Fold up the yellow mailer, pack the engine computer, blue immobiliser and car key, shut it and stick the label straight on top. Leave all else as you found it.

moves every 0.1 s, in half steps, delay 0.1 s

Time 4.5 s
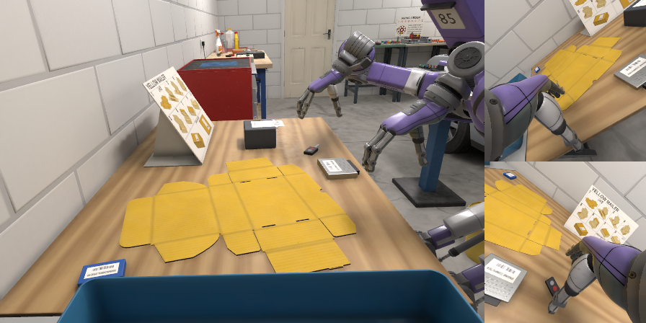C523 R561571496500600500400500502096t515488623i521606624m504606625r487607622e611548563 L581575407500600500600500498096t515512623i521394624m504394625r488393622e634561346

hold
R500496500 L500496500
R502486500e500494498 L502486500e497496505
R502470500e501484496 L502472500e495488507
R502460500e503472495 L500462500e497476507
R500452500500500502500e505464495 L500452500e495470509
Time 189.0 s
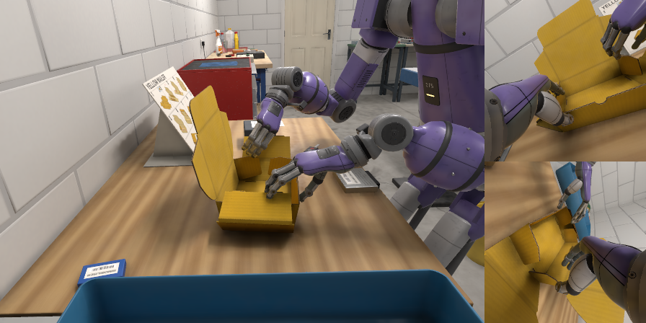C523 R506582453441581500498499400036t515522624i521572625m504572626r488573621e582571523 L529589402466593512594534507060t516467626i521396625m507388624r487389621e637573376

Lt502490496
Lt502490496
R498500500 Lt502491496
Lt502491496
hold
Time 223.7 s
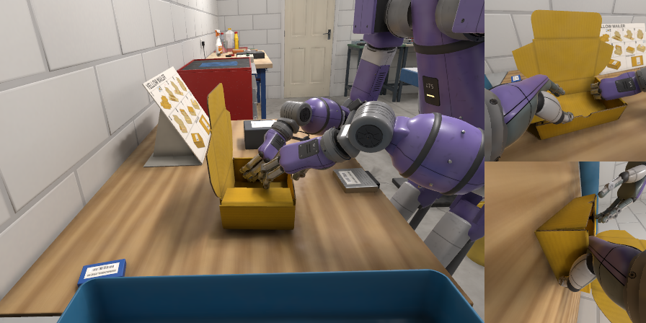C523 R504601451429570508491503400006t513533623i520555624m504553626r487553621e596577514 L527582410495584554600508497054t518462625i521396625m505390625r488398623e621564356

hold
L498500500
hold
L497504496
L499508494
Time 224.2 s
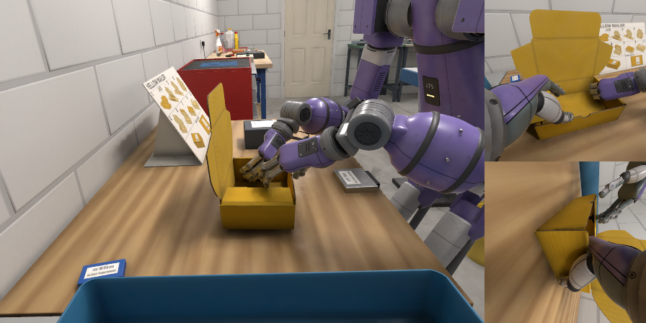C523 R504601451429570508491503400006t513533623i520555624m504553626r487553621e596577514 L527582410495584554600508496054t518462625i521396625m505390625r488398623e620564357

L499512492
L499512492
L498510490500502498500
L498506488
L498506486500502500500
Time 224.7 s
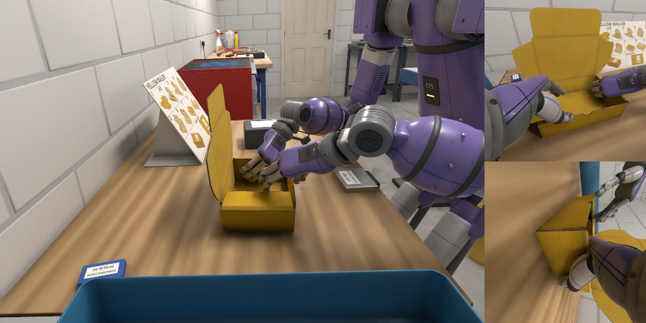C523 R504601451429570509491503400006t513533623i520555624m504553626r487553621e596577514 L527584408496584554600508496054t518462625i521396625m505390625r489397623e621563356

L498506486498502500500
L498504486497502496500
L495502485
L495500485497502496500
L496500487
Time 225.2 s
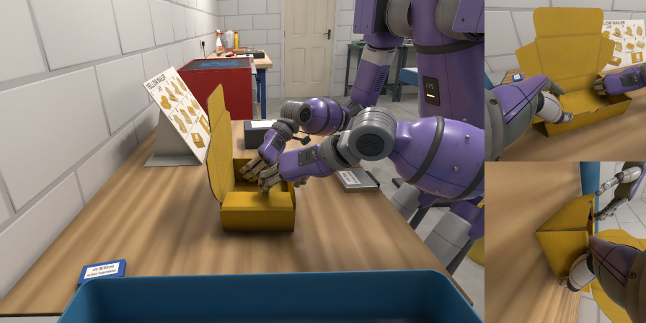C523 R504601451429570509491503400006t513533623i520555624m504553626r487553621e596577514 L527584404497585553600507493054t518462625i521396625m505390625r490397623e621561353

L496502490
hold
hold
hold
L492502499497506496500t497526499i500520501m499527500r498524497
L488500498493514497500r498527496
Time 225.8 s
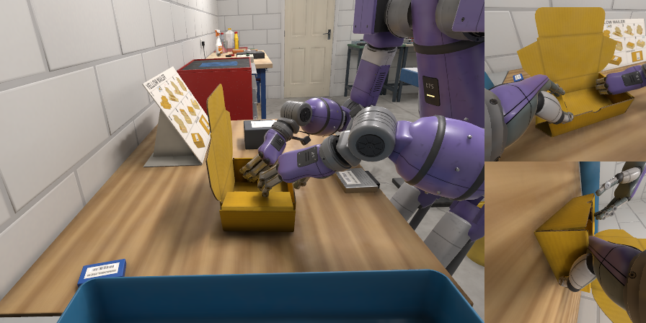C523 R504601451429570509491503400006t513533623i520555624m504553626r487553621e596577514 L526584402498585552599507492054t518462625i521396625m505390625r490397623e621560352

L485500496493516497500m500520500r498524496
L485500496494516499500i500505499m500506500r498512497
L485498496494518499500r499507498
L486498498494518499500r499502500
L486498498494516499500r499498502
